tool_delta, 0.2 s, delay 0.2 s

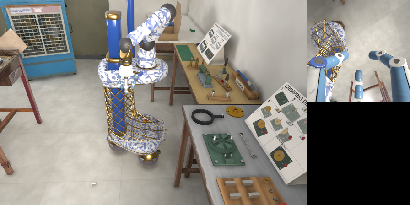R -126 619 1027, -1 100 0, -85 -1 -53, 49, tips 0 -33 147, 28 16 147, -28 16 147. Base. Camera 1572, 2 57 82, 100 -4 0

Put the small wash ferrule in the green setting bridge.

R499500500500500500499t500500500i500500500m500500500 B419498501
